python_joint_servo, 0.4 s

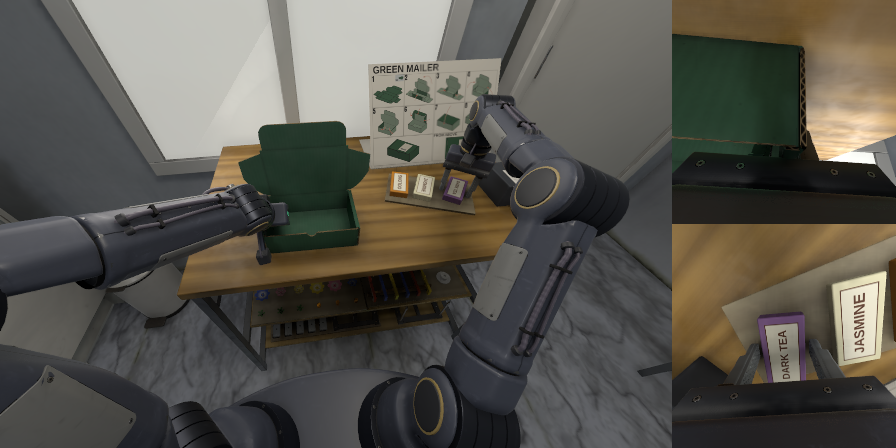R joints 16 36 0 52 -20 87 21, 552 -432 23, 0 0 -100, 60 80 0, 63. L joints -41 17 -17 113 -56 31 62, 505 94 23, 64 -2 -77, 3 100 0, 22. Torso joints 273. Base. Camera 49 -12 486, 67 -9 -74, -14 -99 0
right.servo_j([0.278, 0.627, 0.003, 0.900, -0.342, 1.516, 0.366])
right.gripper.move(0.063)
left.servo_j([-0.716, 0.303, -0.288, 1.966, -0.971, 0.547, 1.074])
left.gripper.move(0.022)
torso.move(0.273)
base.move(0.000, 0.000, 0.000)

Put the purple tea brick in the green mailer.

right.servo_j([0.278, 0.632, 0.003, 0.889, -0.341, 1.523, 0.364])
right.gripper.move(0.057)
left.servo_j([-0.734, 0.316, -0.317, 1.985, -1.041, 0.512, 1.145])
left.gripper.move(0.030)
